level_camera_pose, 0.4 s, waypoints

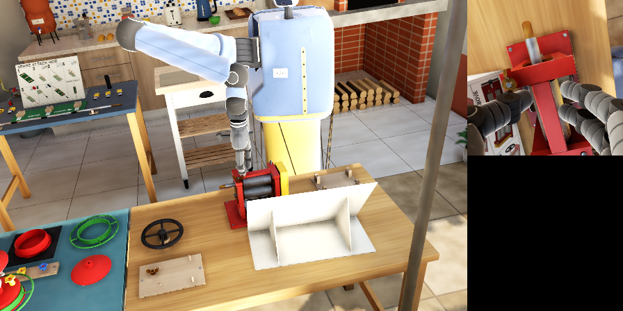R -51 824 1260, -1 100 0, 13 0 99, 31, tips 0 -26 176, 15 27 179, -15 28 178. Base. Camera 1039, -6 52 85, 99 11 0
R487706565499600500513500599031t500500500i500500500m500500500 B500500500

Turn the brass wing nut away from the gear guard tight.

R482706557500600500501500600034t500497501
